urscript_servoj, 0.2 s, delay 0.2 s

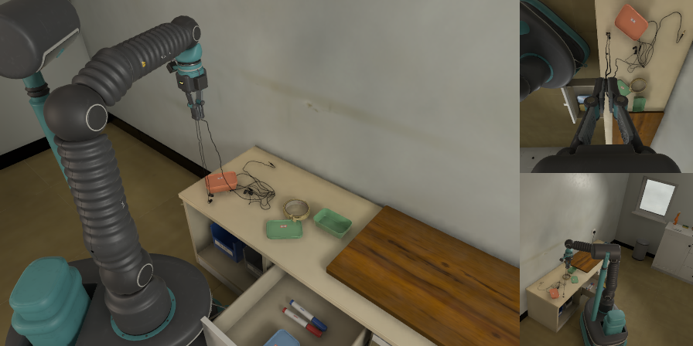R joints -65 -2 93 0 89 110, 232 373 765, 0 0 -100, 70 71 0, 4. Torso joints 89. Camera 399 -596 1282, 0 79 -61, 100 -4 -4
servoj([-1.1388, -0.0313, 1.6234, -0.0002, 1.5527, 1.9193])
rq_move(245)
set_torso([0.089])

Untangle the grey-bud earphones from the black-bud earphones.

servoj([-1.0752, -0.0643, 1.8232, 0.0002, 1.3841, 1.8556])
rq_move(252)
